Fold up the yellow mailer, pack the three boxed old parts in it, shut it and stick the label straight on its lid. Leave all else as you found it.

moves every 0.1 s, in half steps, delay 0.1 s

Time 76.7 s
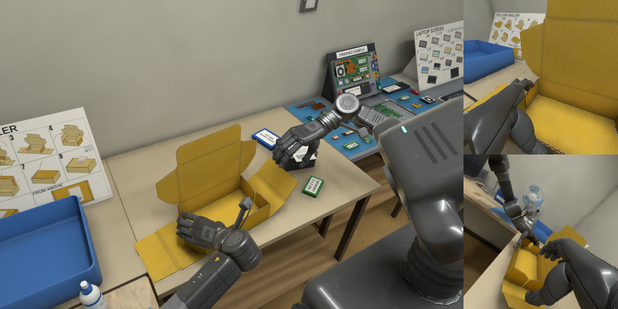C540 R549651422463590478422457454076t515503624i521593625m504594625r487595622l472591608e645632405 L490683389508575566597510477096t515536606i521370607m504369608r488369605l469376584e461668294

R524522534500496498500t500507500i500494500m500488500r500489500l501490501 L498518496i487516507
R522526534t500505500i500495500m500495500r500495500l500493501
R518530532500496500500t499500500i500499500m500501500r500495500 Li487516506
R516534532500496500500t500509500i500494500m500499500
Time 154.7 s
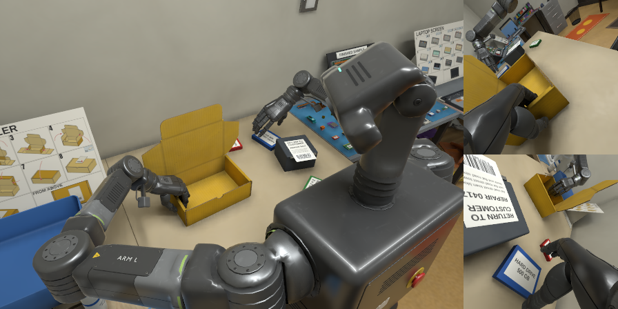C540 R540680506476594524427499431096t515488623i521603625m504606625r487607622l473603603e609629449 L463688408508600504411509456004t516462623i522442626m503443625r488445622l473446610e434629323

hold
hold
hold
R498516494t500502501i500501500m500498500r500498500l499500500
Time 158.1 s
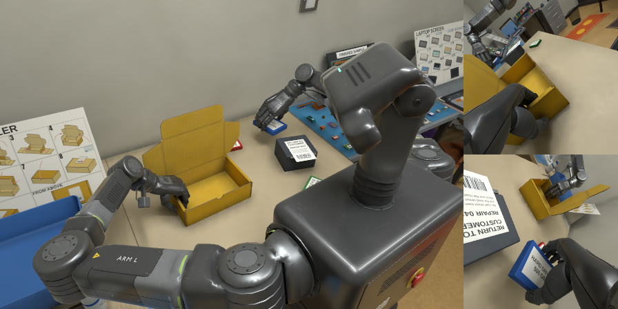C540 R540669502477594526425500434075t516503625i521593625m504594625r487589622l472589609e615626450 L463688408508600504411509456004t516462623i523443625m504444625r488446621l473446610e434629322

R496414452500504500500
R492420444
R488428436500502500500
R486436428500504500500e526476496
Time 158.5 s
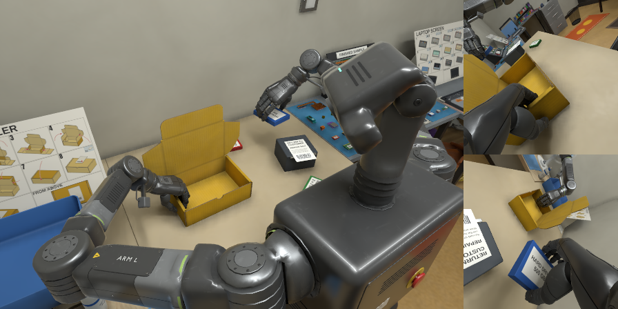C540 R539652491478594526424500435075t516503625i521593625m504594625r487589622l472589609e623620449 L463688408508600504411509456004t516462623i523443625m504444625r488446621l473446610e434629322

R482444422e526478494
R476456416e518484496
R472468414498502500500e510490498
R466478412498504500500e502492500
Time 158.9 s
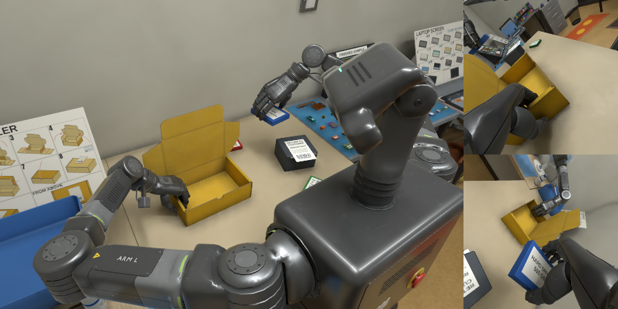C540 R535642475479594527422501437075t516503625i521593625m504594625r487589622l472589609e628616448 L463689408508600504411509456004t516462623i523443625m504444625r488446621l473446610e434629323

R460488412
R456500412500504502500t499513500r500498500
R452510418
R448518422500502500500 Lt499481493i497517493r501503499l501500499
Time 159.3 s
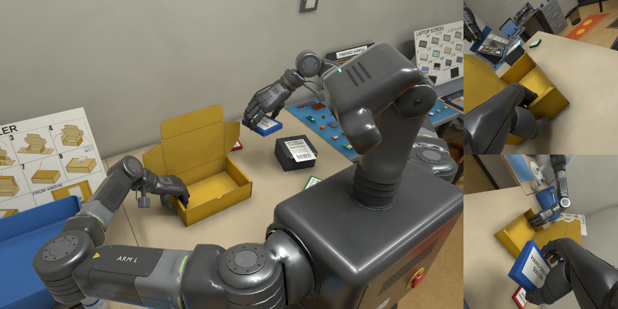C540 R526641458479594528420500440075t515504625i521593625m504593625r487588622l472589609e627615448 L463688408508600504411509456004t516462623i523443625m504444625r488446621l473446610e434629323

R444526428498502500500
R442534432498504500500e452506510
R440540438500504500500
R438542446t501512500r500501500 Lm500503498l500499500
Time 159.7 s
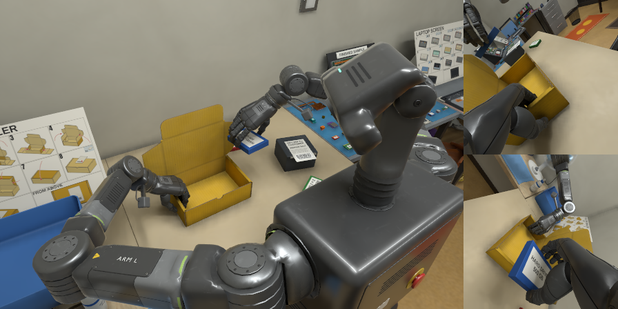C540 R513648442481594528419500442075t515504625i521593625m504593625r487587622l472589609e616616451 L463688407508600504411509456004t515462623i520443625m504444625r488445622l474446609e434629323

R436548450500502502500
R436550458500504502500
R434554462
R432554466500504500500
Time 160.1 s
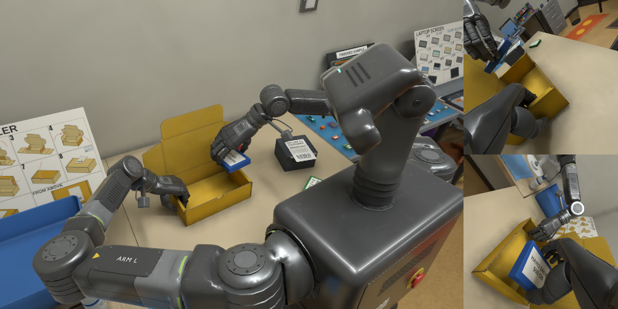C540 R499659433481594528418500443075t515504625i521593625m504593625r487588622l472589609e602622451 L463688408508600504411509456004t515462623i520443625m504443625r488445622l474445609e434629323

R442560472
R458562482500502502500e460528490
R478568490
R492570496
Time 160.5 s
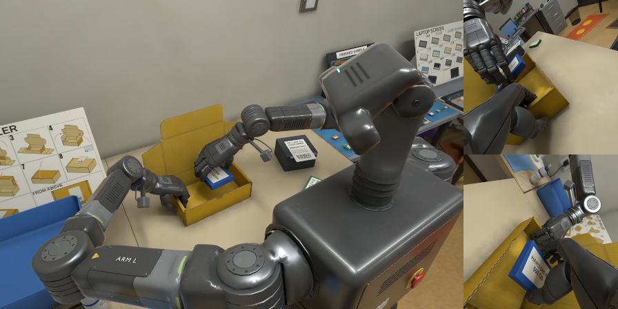C540 R489673429481594528417500445075t515504625i521593625m504593625r487588622l472589609e593628449 L463688407508600504411509456004t515462623i520443625m504443625r488445622l474445609e434629323

R500570498
R502564500
R504554500
R504540500
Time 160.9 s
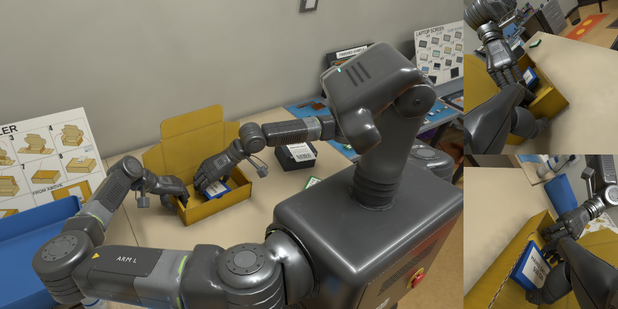C540 R489687429481594528417500445075t515503625i521593625m504593625r487588622l472589609e593636447 L463688407508600504411509456004t515462623i520443625m504443625r488445622l474445609e434629323

R504522500
R502508500
Rt502513501r500499500
hold
hold
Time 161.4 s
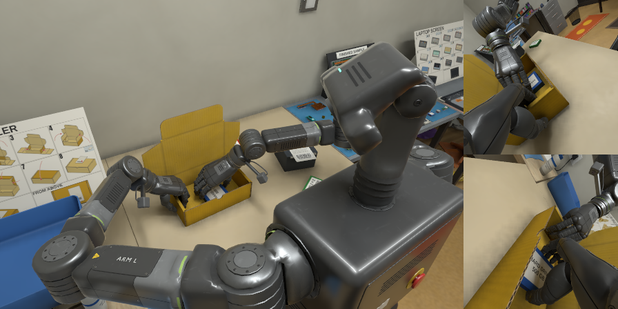C540 R489690429480594528417499444075t515503625i521592625m504593625r487587622l472589609e593637446 L463688407508600504411509456004t515462623i520443625m504443625r488445622l474445609e434629323

R502498500500500500500
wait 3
Rt501508500i499495501m500498500l500501500
Rt500501500i500499500m500499500l500501500
Rt500499500i500501500m500501500r500501500
Rt500499500i500501500m500502500r500502500l500501500
Rt500498500i500502500m500503500r500503500l500502499
Rt500498500i500502500m500503500r500504500l500503499
Rt500494500i500506500m500505500r500509500l500508497
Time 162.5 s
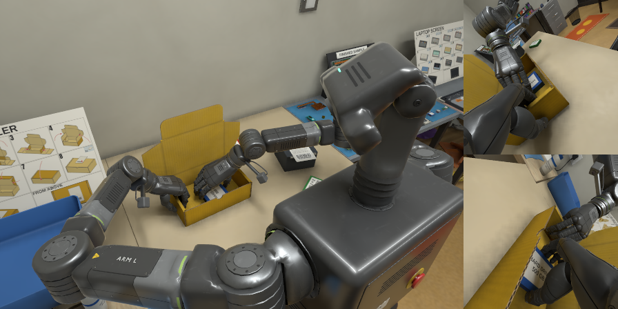C540 R489690429481594528417500444080t515501625i521595625m504596625r487589622l472590609e593637446 L463688407508600504411509456004t515462623i520443625m504443625r488445622l474445609e434629323

Rr500511500l500509496 Lt501481492i500518492m500502499r500504498l499500500
Rt500495500
hold
hold
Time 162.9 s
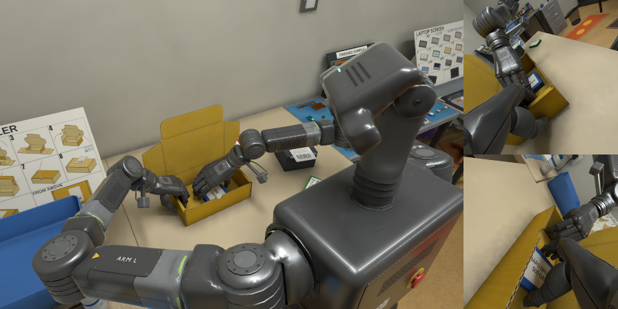C540 R489690429481594528417499444092t515494625i521601625m503600625r487600622l473598606e593637446 L463688407508600504411509456004t515462623i521443625m503443625r488446621l473445609e434629323

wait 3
R502496500
R502492500
R504478500
R504448498
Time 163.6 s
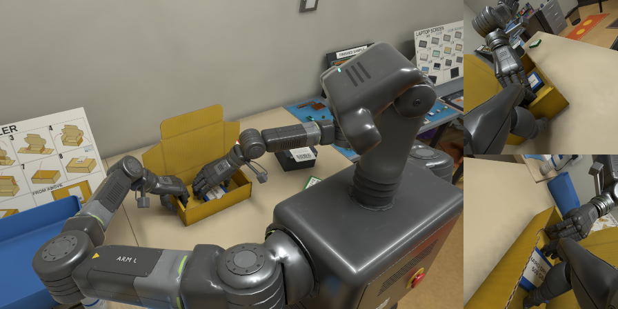C540 R489689429481594528417499444093t515493625i521601625m503600625r487601622l473599605e593637447 L463688407508600504411509456004t515462623i521443625m503443625r488446621l473445609e434629323

R502422498
R500410498
R516420502500498498500t500495499i500504500m501505500r500505500l499505497
R552442506496492494500t500494498i500505499m501506500r500506500
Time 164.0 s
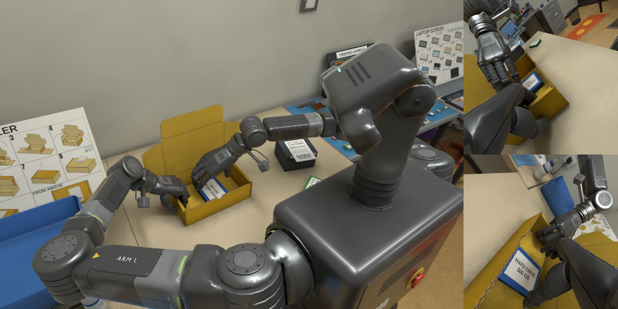C540 R489674429480594528417499444093t515493625i521601625m503600625r487601622l473599605e593629449 L463688407508600504411509456004t515462623i521443625m503443625r488446621l473445609e434629323

R586466512494486492500
R604484516492484492500m500502500
R610496514490484490500e592488500
R610504514490484490500e592490494
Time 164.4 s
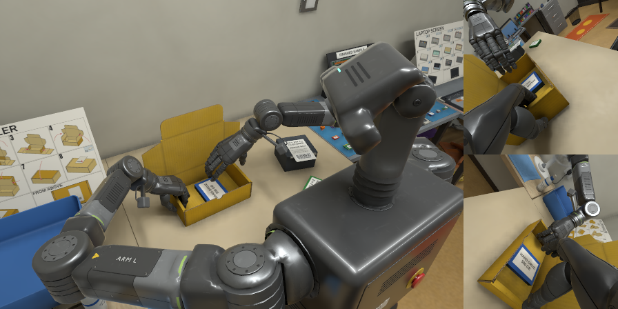C540 R504668431483596524422501438096t515488623i521606624m504606626r487607622l472600604e605626450 L463688407508600504411509456004t515462623i521443625m503443625r488445621l473445609e434629323

R610506514492484490500
R610508514492484490500
R612510514490482490500l500504498
R610512516490482490500
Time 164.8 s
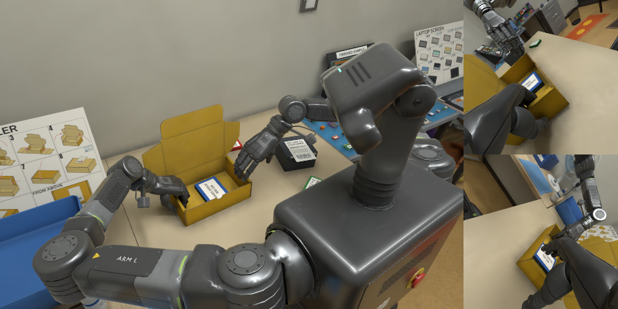C540 R526669434487598516429502429096t515488623i521606624m504606626r487607622l472601604e624625448 L463688407508600504411509456004t515462623i521443625m503443625r488446621l473445609e434629323

R608514516490484490500
R610516514492484488500
R608518514492484490500e562484470
R606520514492484490500
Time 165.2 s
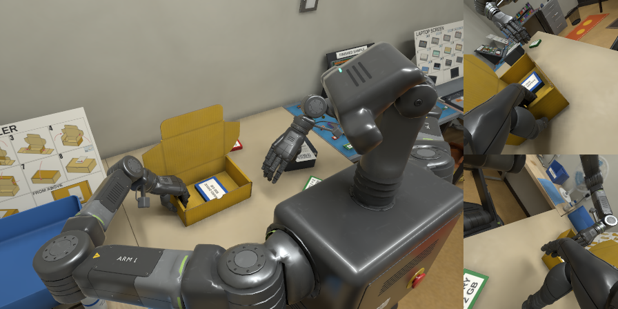C540 R549672437492599509438502421096t515488623i521606624m504606626r487607622l472604602e641624442 L463688407508600504411509456004t515462623i521443625m503443625r488446621l473445609e434629323

R604526514490484490500
R600536512490482490500
R582536510492486490500
R546520504496492494500
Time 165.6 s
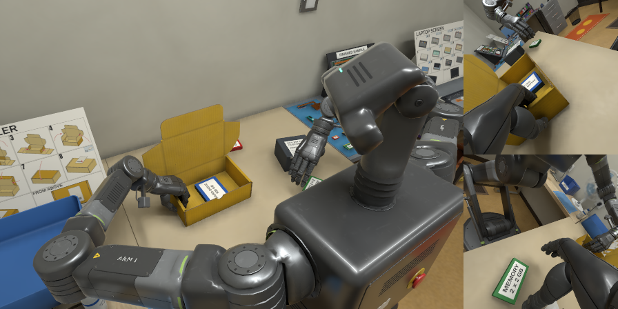C540 R570677440497600502448500414096t515488623i521606624m504606626r487607622l472604602e652621436 L463688408508600504411509456004t515462623i521443625m503443625r488446621l473445609e434629323

R514504500
hold
Lm501502500
hold
hold
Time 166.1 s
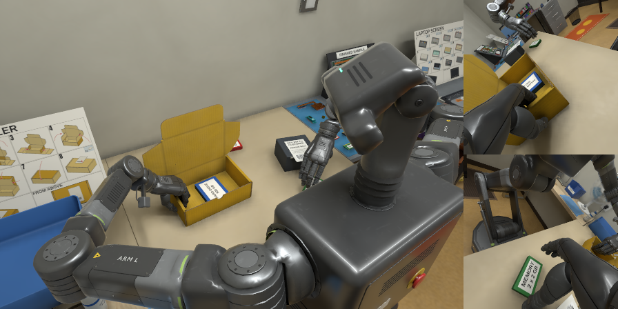C540 R576680440500600500451500413096t515488623i521606624m504606626r487607622l472604602e654621434 L463688408508600504411509456004t515462623i521443625m504443626r488446621l473445609e434629323

hold
R498516496
R496534494500502500500
R498540494
R498534496
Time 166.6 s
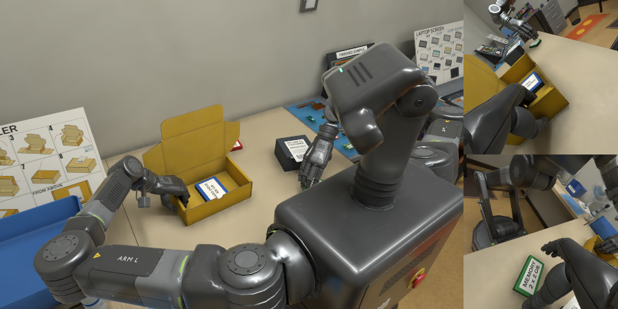C540 R576684440500600500451500413096t515488623i521606624m504606626r487607622l472604602e654622434 L463688408508600504411509456004t515462623i521443625m504443626r488446621l473445609e434629323

R500530498
R500528498
R500516498
R500504498
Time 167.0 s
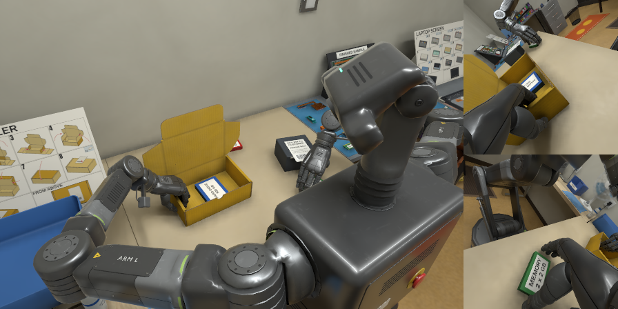C540 R575691440500600499451499413096t515488623i521606624m504606626r487607622l472604602e653624435 L463688408508600504411509456004t515462623i521443625m504443626r488446621l473445609e434629323

hold
Rt500508502i500493502m500497500r500497500l500498501
Rt500514502i500488502m500492500r500492500l500494503
Rt500517501i500485501m500489500r500489500l500492504
Ri500489500m500489500r500489500
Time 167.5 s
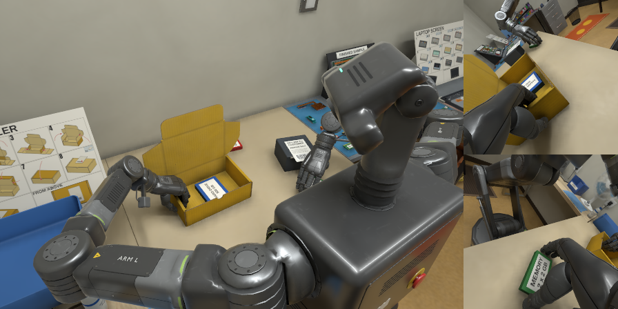C540 R575691440500600500451500413093t515494624i521600626m504603626r487603622l472602603e653625435 L463688408508600504411509456004t515462623i521443625m504443626r488446621l473445609e434629323

Rt500498500i500504500m500489500r500489500l500496502
Rt500505501i500500501m500502500r501500500l500497501
Rt499512501i500496501m500502500r501500500l500498501
Rt500521501i500492501r500501500
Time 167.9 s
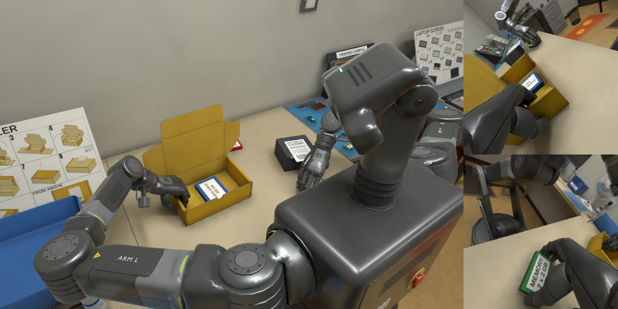C540 R575691440500600500451500413085t516496624i521597626m504593626r487593622l472595607e653625435 L463688408508600504411509456004t515462623i521443625m504443626r488446621l473445609e434629323

Rt500515501m500498500r500499500
Rt500514501i500492501m500495500r500497500l500499501
hold
Ri500491500 Lt502481493i499517492
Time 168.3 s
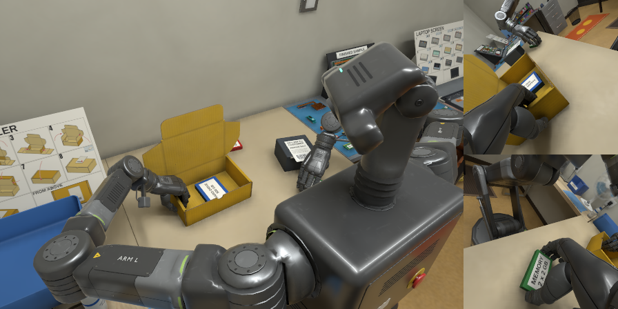C540 R575691440500600500451500413080t515502625i521596626m504597625r488597621l472594607e653625435 L463688408508600504411509456004t515462623i521443625m504443626r488446621l473445609e434629323

Rm500497500
hold
R498488498
R496468498
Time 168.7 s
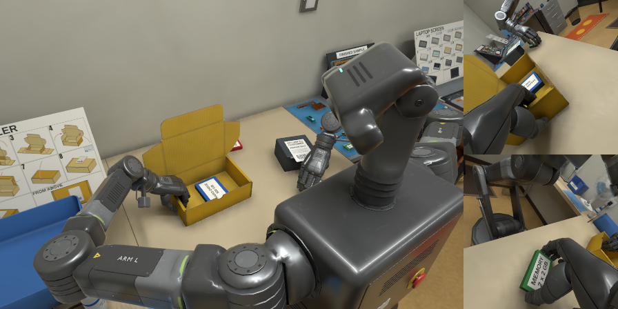C540 R575691440500600500451500413080t515501625i521595625m504596625r488596621l473592608e653625435 L463688408508600504411508456004t515462623i519443625m504443626r488446621l473445609e434629323

R476454496502504500500
R448448492500510500500e476492518
R424450490500514500500e456496530
R414456490500516500500
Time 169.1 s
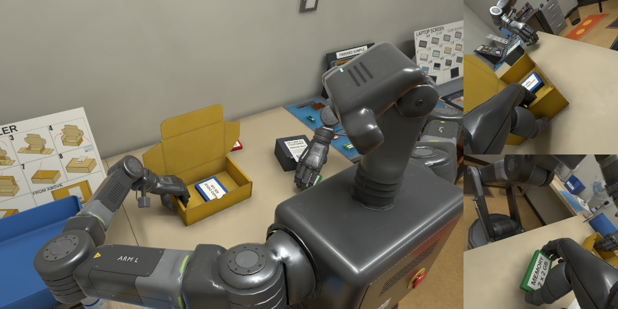C540 R570684439500600500448500415080t515501625i521595625m504596625r488596621l473592608e651623436 L463688408508600504411508456004t515462623i519443625m504443626r488446621l473445609e434629323

R410464490500514500500
R410466490500514500500
R410468490500514500500
R410470488500516502500
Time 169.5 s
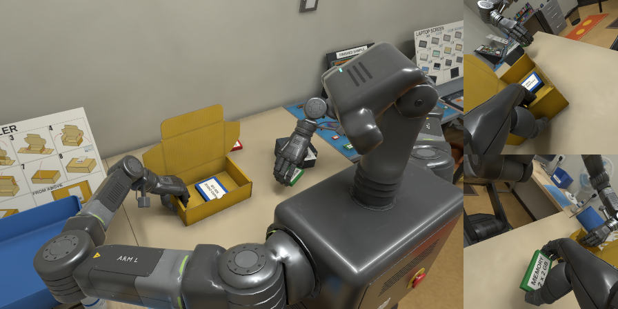C540 R552676437500600500439500421080t515501625i521595625m504596625r488596621l472592608e639624443 L463688408508600504411508456004t515462623i519443625m504443626r488446621l473445609e434629323

R408472488500514502500
R408474488502514500500e424494524
R408476488502514500500e422492520
R408478488500516502500e422494514
